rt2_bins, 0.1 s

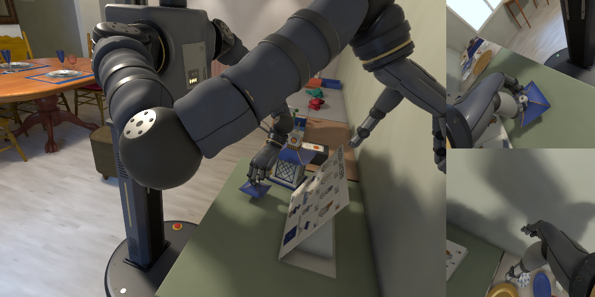R 593 -228 435, 0 0 -100, 100 0 0, 96, tips 15 -12 123, 21 106 124, 4 106 125, -13 107 122, -28 104 102. L 309 118 71, 0 0 -100, 30 95 0, 11, tips 16 -35 123, 24 -62 125, 6 -60 124, -10 -41 58, -21 -40 52. Base. Camera 482 -662 607, -33 82 -47, 91 40 6

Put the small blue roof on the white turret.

0 128 128 128 128 128 128 0 128 128 128 128 128 128 128 128 128 128 128 128 128 128 128 132 134 144 128 128 128 255 128 128 128 128 128 128 128 128 128 128 128 128 128 128 128 128 128 128
